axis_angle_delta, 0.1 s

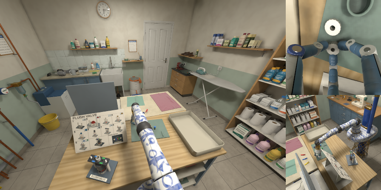R 753 19 845, 14 1 -99, -94 30 -13, 21, tips 0 -20 145, 16 9 144, -15 9 144. Base. Camera 27 128 1624, 83 -22 -51, -25 -97 0

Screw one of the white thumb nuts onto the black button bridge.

position: 0.0 0.0 0.1; gripper: 0.6; thumb: 0.0 0.7 -0.3; index: -0.8 -0.5 -0.4; middle: 0.8 -0.4 -0.4
base: 0.0 0.0 0.0
